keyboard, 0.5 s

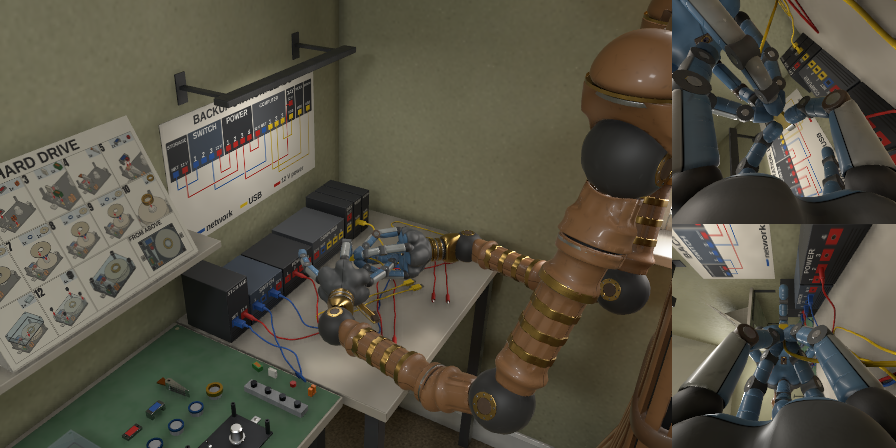R 58 877 1394, -98 0 -18, 13 71 -69, 1, tips 0 -10 177, 11 -1 178, 0 10 179, -10 -1 179. L 28 876 1397, 10 0 99, 0 100 0, 10, tips 0 15 162, 116 0 177, 1 -15 162, -116 0 176. Base. Camera 1011, 0 49 87, 100 0 0

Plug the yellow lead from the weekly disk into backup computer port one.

R> x1 thumb 0 5 -3 index -7 0 -5 middle 0 -8 -7 ring 7 1 -6 L> x10 thumb 0 6 5 middle -1 -8 8
